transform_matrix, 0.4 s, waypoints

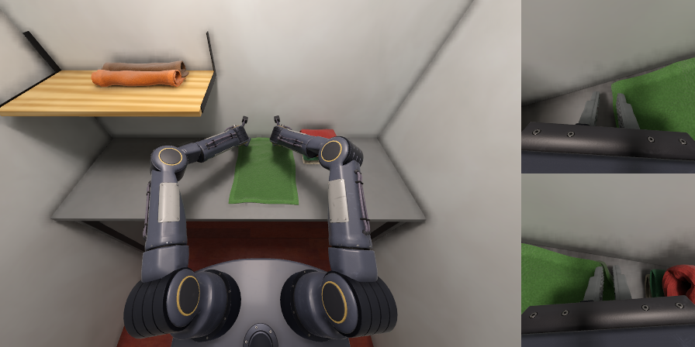R 785 -133 832, 70 -24 -68, 7 -91 40, 14. L 783 120 832, 71 13 -69, -21 -90 -39, 25. Base. Head 0 52. Camera 50 0 1469, 61 0 -79, 0 -100 0
right matrix: 0.715 0.074 0.695 0.785 0.331 -0.911 -0.244 -0.133 0.615 0.405 -0.676 0.832; gripper: 0.014
left matrix: 0.673 -0.207 0.710 0.783 -0.417 -0.899 0.134 0.120 0.610 -0.386 -0.692 0.832; gripper: 0.025
base: 0.000 0.000 0.000
head: 0.000 0.908

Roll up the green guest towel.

right matrix: 0.712 0.081 0.697 0.773 0.336 -0.911 -0.238 -0.130 0.616 0.404 -0.676 0.861; gripper: 0.032
left matrix: 0.673 -0.207 0.710 0.771 -0.417 -0.899 0.134 0.120 0.611 -0.386 -0.691 0.862; gripper: 0.032
head: 0.002 0.906
